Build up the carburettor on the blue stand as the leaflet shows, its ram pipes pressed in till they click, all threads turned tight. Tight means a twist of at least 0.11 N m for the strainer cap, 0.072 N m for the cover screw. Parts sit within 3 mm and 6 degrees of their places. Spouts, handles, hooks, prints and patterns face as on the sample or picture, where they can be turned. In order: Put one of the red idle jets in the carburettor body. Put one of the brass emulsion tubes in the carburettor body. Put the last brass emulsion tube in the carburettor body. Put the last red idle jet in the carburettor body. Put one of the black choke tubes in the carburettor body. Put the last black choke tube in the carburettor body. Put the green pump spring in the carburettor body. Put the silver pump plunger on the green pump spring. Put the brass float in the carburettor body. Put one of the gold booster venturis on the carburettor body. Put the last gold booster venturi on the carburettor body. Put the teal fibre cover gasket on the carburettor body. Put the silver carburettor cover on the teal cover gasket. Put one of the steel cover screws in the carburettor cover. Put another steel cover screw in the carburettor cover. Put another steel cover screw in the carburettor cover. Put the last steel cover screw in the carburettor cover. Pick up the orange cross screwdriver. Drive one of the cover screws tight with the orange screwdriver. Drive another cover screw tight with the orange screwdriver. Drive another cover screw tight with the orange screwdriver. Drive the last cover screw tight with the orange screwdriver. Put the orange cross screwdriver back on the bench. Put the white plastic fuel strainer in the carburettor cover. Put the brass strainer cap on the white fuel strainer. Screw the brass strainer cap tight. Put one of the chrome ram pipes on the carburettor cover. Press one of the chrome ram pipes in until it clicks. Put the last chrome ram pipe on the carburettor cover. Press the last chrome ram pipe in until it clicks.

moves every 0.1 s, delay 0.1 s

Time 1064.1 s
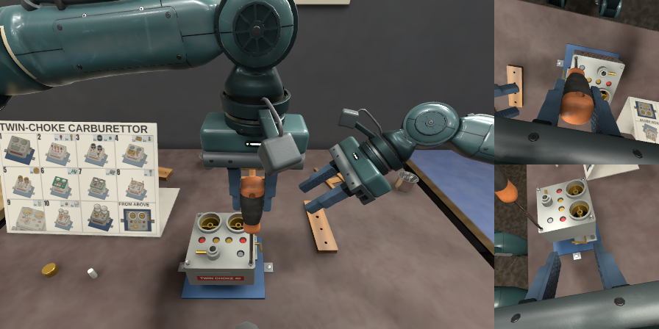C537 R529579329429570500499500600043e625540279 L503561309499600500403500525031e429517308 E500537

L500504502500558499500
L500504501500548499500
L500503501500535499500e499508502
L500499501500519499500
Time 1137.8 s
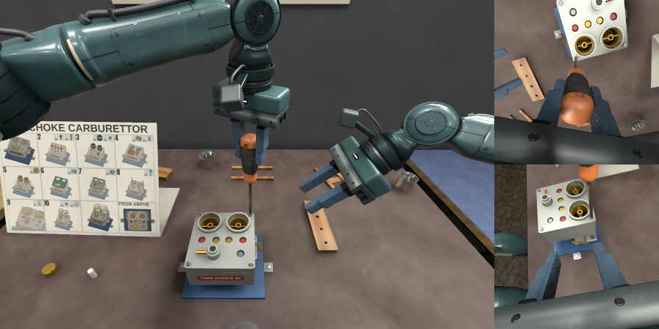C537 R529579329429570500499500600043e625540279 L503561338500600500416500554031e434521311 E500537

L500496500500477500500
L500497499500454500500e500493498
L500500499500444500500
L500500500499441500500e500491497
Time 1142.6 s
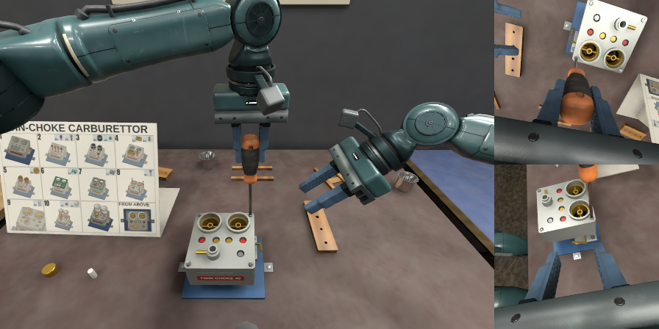C537 R529579329429570500499500600043e625540279 L503562338500600500401500517031e434520310 E500537

L500504501499534500500e501507502
L500500501500519500500
L500497500500503500500
L500496500500477500500
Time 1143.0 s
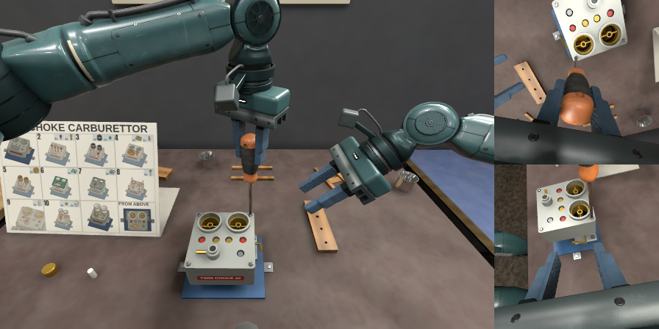C537 R529579329429570499499500600043e625539279 L503561338500600500417500555031e434521310 E500537

L500498499500454500500e500492498
L500500499500444500500
L500499499499441500500
L500500500499441500500e500491497
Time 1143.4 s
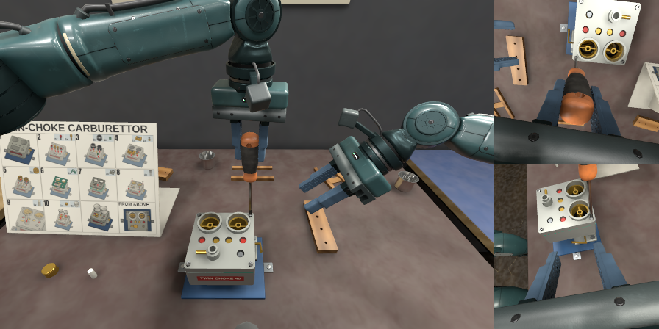C537 R529579329429570499499500600043e625539279 L503561338500600500400500490031e434518310 E500537

L501500500500441500500
L501499500500441500500e501489496
L500500500500441500500
L501500500500441500500e502490496
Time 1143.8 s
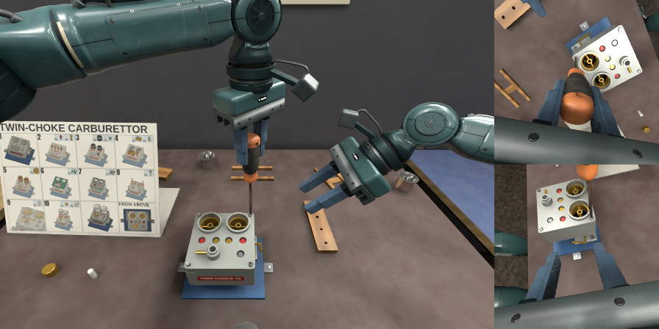C537 R529579329429570499499500600043e625540279 L503561338501600500446500416031e434514308 E500537

L501500500499441500500
L501499500499441500500e502489495
L500500500500442500500
L500500501500441500500e502488495
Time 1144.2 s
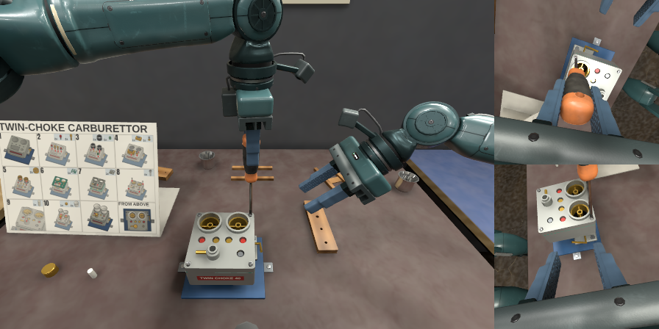C537 R529579329429570499499500600043e625539279 L503561338501600500532500405031e435509306 E500537

L500500501499442500500
L500499500500441500500e504488494
L500500500500442501500
L500500500500441500500e505487493
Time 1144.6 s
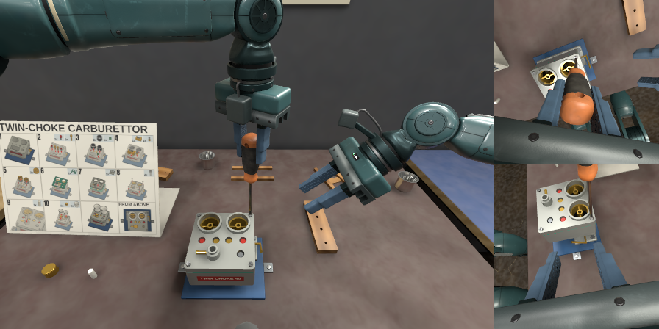C537 R529579329429570499499500600043e625540279 L503561338500600500594500465031e436504303 E500537

L499500501500441500500
L499499501500441500500e505486492
L500500500500443500500
L500500500500454500500
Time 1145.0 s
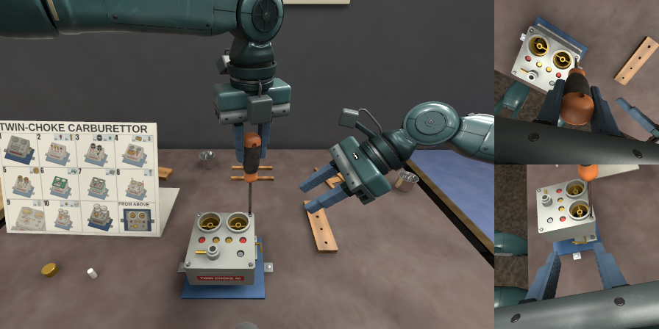C537 R529579329429570499499500600043e625540279 L503561338500600500585500552031e438499300 E500537

L499501500500467500500e505492494
L499504500500482500500
L500506500
L500505500
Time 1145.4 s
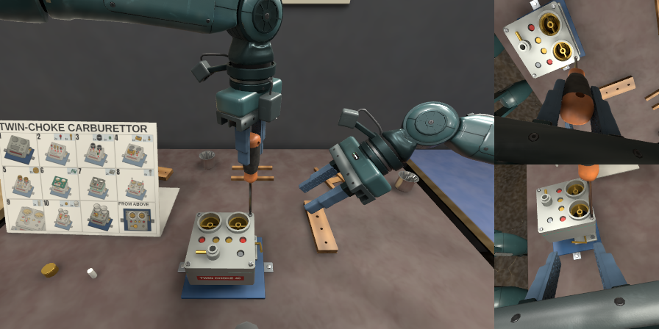C537 R529579329429570499499500600043e625539279 L503561339501600501557499582031e439496299 E500537

L500505500
hold
hold
L500505500499525501500
L500505500500550500500e494513509
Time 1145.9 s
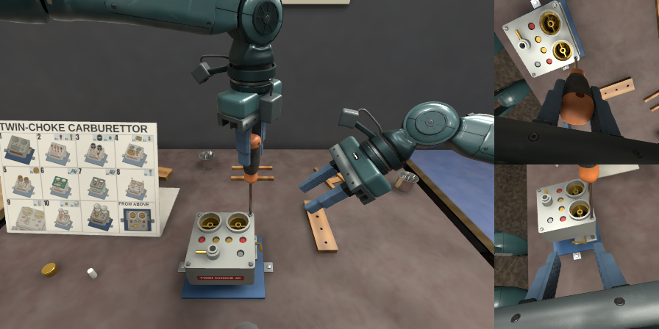C537 R529579329429570500499500600043e625539279 L503561339500600501561499579031e439498300 E500537

L499505500499559500500e493514509
L500505500500560500500e494515510
L500505499500560500500e494515509
L500505499500560500500e495515508
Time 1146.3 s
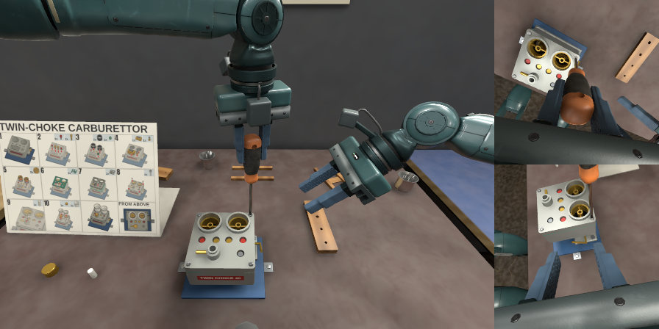C537 R529579329429570500499500600043e625540279 L503562338501600501600499505031e436503303 E500537

L500505500500560500500e496515508
L499505500500560500500e496515508
L499505500500561500500e496514507
L499505500500561500500e497514507
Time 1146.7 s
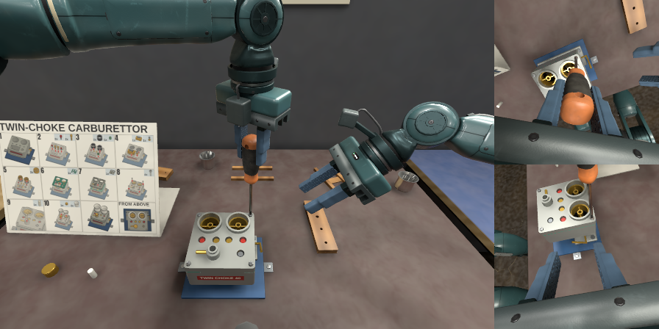C537 R529579329429570500499500600043e625539279 L503562338501600501566500425031e435508306 E500537

L499505500500560500500e498514507
L499505500500560500500e498513506
L499505500500560500500e498512505
L499505500500560500500e499512505
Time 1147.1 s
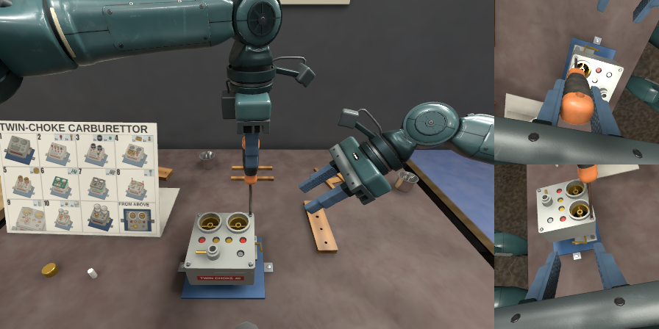C537 R529579329429570500499500600043e625540279 L503562338501600500483501401031e434513308 E500537

L499505500500561500500e499513505
L499505501500561500500e499513505
L499505501499559500500e500512505
L499505501499559500500e500511504
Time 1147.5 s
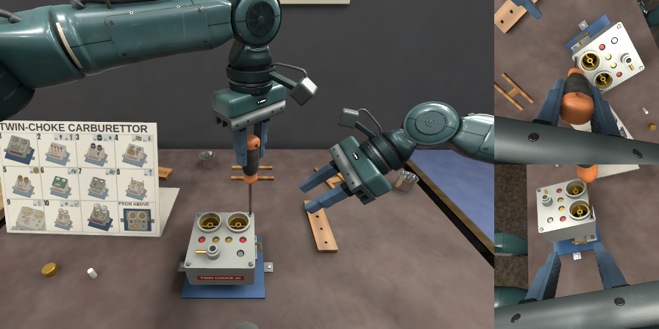C537 R529579329429570500499500600043e625539279 L503562338501600500412501453031e434517309 E500537

L499505501500560500500e500511504
L499505501500559500500e500511504
L499504501500548500500e500509503
L500504501500535500500e501507502
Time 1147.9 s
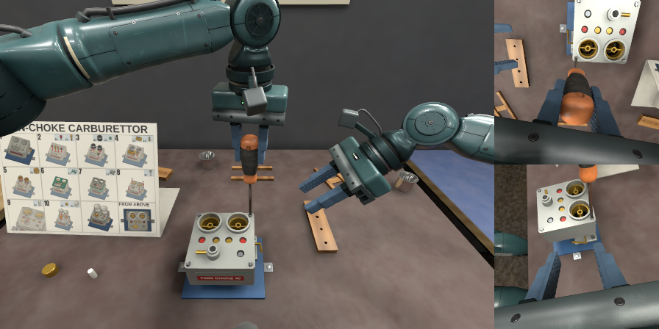C537 R529579329429570500499500600043e625540279 L502562338500600500407500536031e434521310 E500537

L500500501499519501500
L500497500499503501500
L499496499500477500500
L499497499500454500500e499493498
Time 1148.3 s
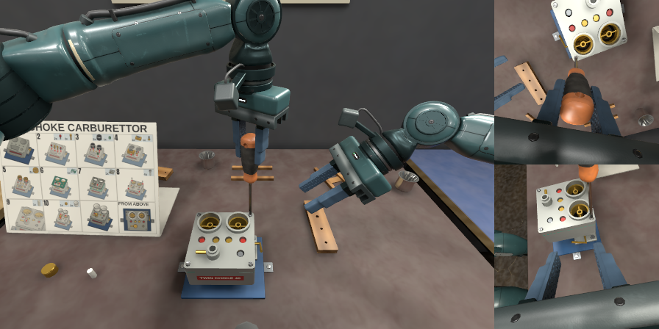C537 R529579329429570499499500600043e625539279 L502561338500600500413500550031e434520310 E500537

L500499500500444500500
L501500500500442500500e500491497
L501501499500441500500
L500499499500441500500e500489496
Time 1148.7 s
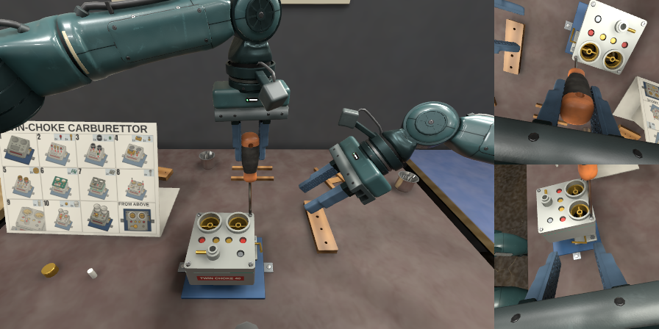C537 R529579329429570499499500600043e625539279 L503561338500600500405500468031e434517309 E500537

L500499500500441500500
L501500500499441500500
L501500500499441500500e502490496
L501500500500441500500
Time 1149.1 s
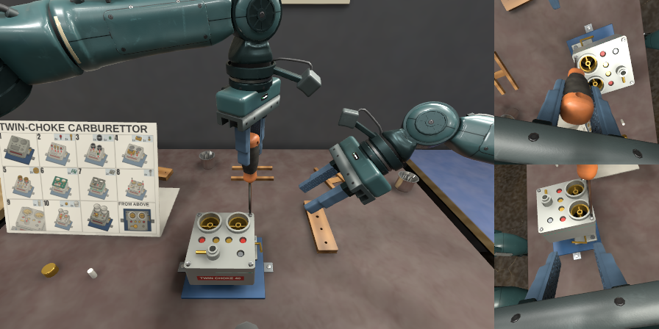C537 R529579329429570499499500600043e625539279 L503561338501600499466500406031e434513307 E500537

L501500500500441500500e502488495
L500500500500441500500
L500499501500441500500
L500500501500442500500e504487494
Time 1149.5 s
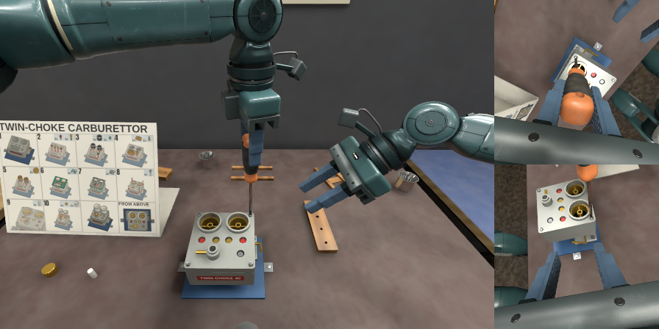C537 R529579329429570499499500600043e625539279 L503561338501600500552500415031e435508305 E500537

L500500501499442500500
L500499500500441500500
L500500500500441500500e504487493
L499500500500441500500
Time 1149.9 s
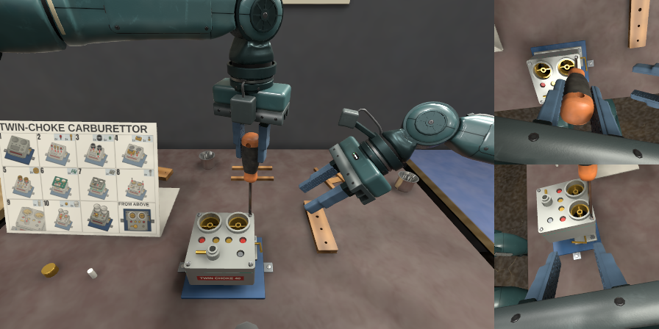C537 R529579329429570499499500600043e625539279 L503561338500600500599500487031e437502303 E500537

L499500500500441500500e506486492
L500500501500443500500
L500500501500454500500
L499500500500467500500e505492494
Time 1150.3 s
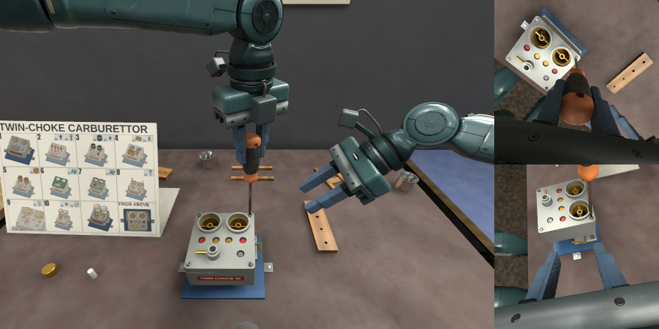C537 R529579329429570499499500600043e625540279 L503561338500600500574499567031e439498300 E500537

L499504499500482500500
L500507499
L499506500499499501500
L500505500499500501500
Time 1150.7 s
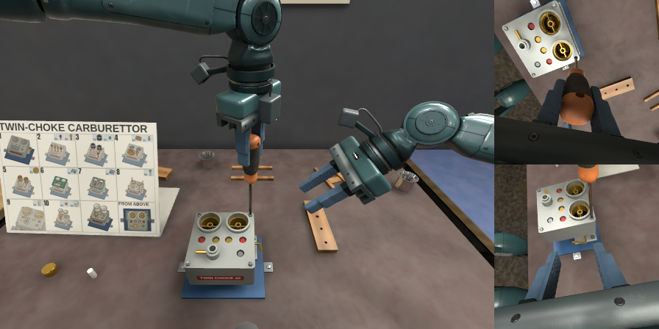C537 R529579329429570500499500600043e625539279 L503561339501600501557499582031e439496299 E500537

hold
hold
L499505500499526501500
L500505500499551501500e494513509
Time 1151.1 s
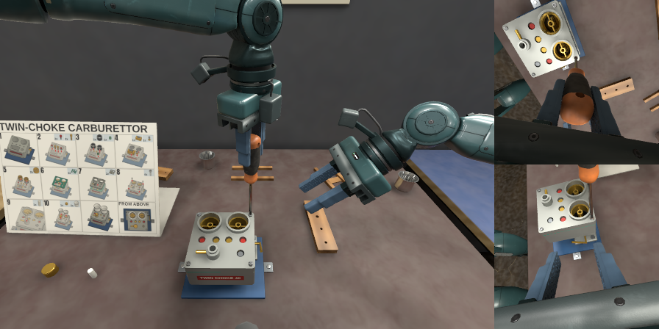C537 R529579329429570500499500600043e625539279 L503561339500600501560499580031e439497300 E500537

L499505500499559500500e494514510
L500505500500559500500e494515509
L500505500500560500500e495516509
L500505500500560501500e496515509
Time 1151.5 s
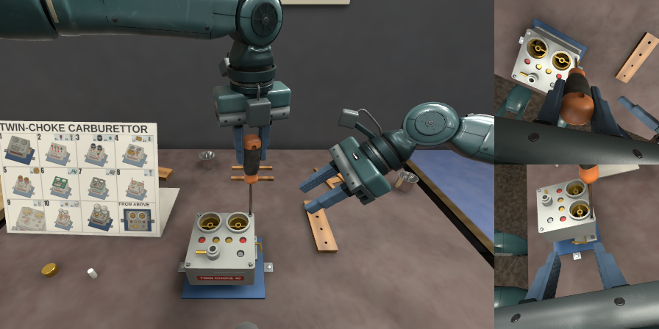C537 R529579329429570500499500600043e625540279 L503562338501600501600499505031e437503303 E500537

L500505500500560500500e496514508
L499505500500560500500e496514507
L499505500500561500500e496515507
L499505500500560500500e496514507
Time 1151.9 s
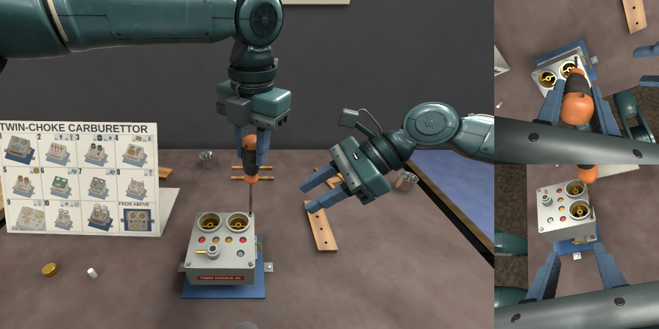C537 R529579329429570500499500600043e625539279 L503562338501600500566500424031e435508306 E500537

L499505500500559500500e497513506
L499505500500559500500e498513506
L499505500500552500500e498512505
L499505500500544500500e499511505
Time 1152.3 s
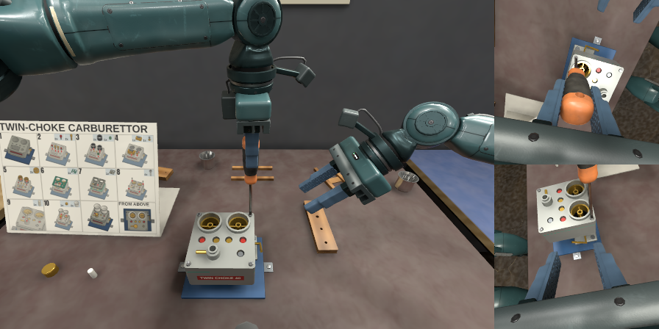C537 R529579329429570500499500600043e625540279 L503562338501600500485500401031e434513308 E500537

L499504500500540500500e499509504
L499504501499540500500e500507503
L499504501499540500500
L500504500500539500500
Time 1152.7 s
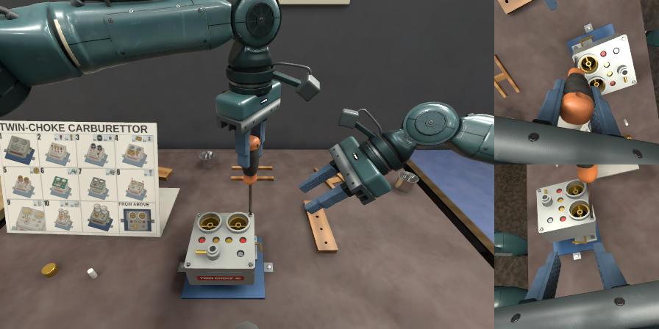C537 R529579329429570500499500600043e625540279 L503562338501600500432501427031e434515309 E500537

L500500500500495500500e500499500
hold
hold
hold
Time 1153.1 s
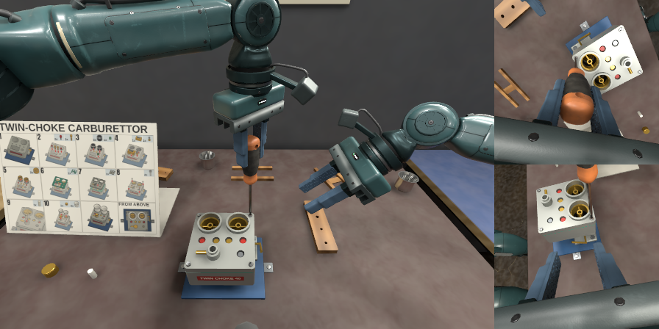C537 R529579329429570499499500600043e625540279 L503562338501600500429501429031e434515309 E500537

hold
R495494499500500500507 L500494501
R489487498 L500489499499498499500
R481477497 L498489494495492496500
R476470496 L496494490490484492500
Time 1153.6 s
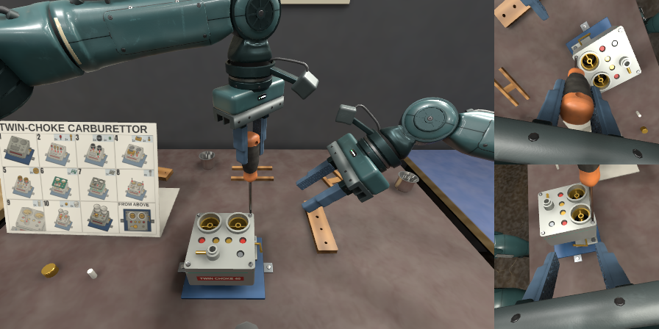C537 R525575328429570499499500600050e623537282 L503559337502600498432500427031e433515308 E500537

R479475496 L495501487486476487500
R486483497 L497505486485471482500e462517496
R494491499 L500508487486468480500e456520492
L502510490488468479500e454522488
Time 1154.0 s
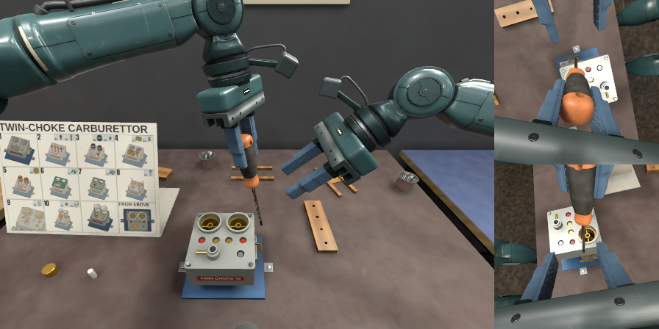C537 R518565327429571500499500600050e619533286 L501560332528595485463496407031e418522306 E500537

L504511492490468478500e454523484
L505510493493470479500e457521481
L505507494496478484500e471515485
R500500500 L505505495498486490500e483508490
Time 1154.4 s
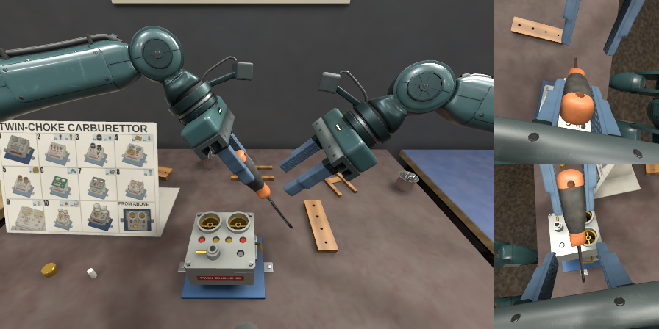C537 R518565327429570500499500600050e620534286 L503564328562579494506488401031e401530299 E500537

L503503498499494495500
hold
hold
L500500499500500500500
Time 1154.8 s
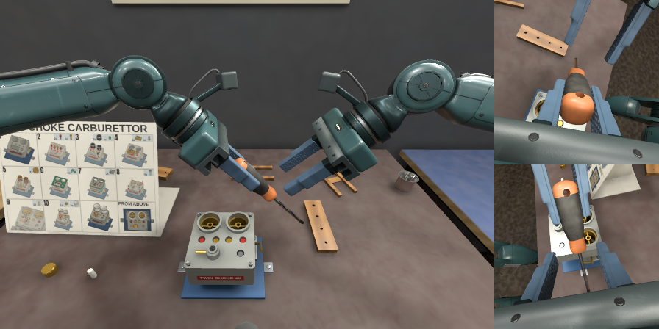C537 R518565327429570500499500600050e619533286 L504565327567574499514486402031e399531298 E500537

hold
L500500500
R499501500
R497503500499500500500
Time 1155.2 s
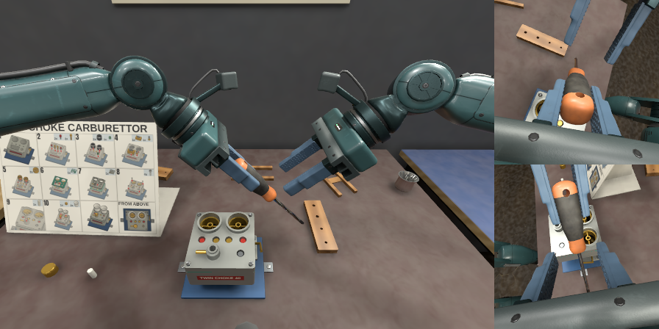C537 R518565327429570500499500600050e619533286 L504565327567574499514486402031e398531298 E500537

R494507500
R490510500499500500500e494499507
R487512500498500500500e492498509
R486513500
